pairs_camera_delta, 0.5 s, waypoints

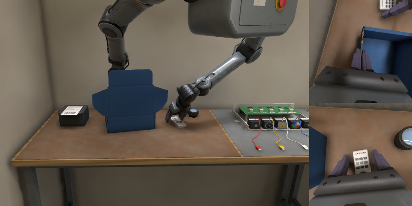R 103 79 1304, -23 58 78, 93 -11 35, 72. L -101 22 1314, 41 83 38, 18 33 -93, 7. Base. Camera 522, 1 -94 -33

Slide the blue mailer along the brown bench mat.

R: position x=+1 y=+1 z=+0 rotation rx=-0.1 ry=-0.1 rz=+0.0 grip=-39 | L: position x=+0 y=+1 z=+0 rotation rx=-0.1 ry=+0.2 rz=+0.0 grip=+29 | base forward=+0 left=+0 turn_left=+0.0
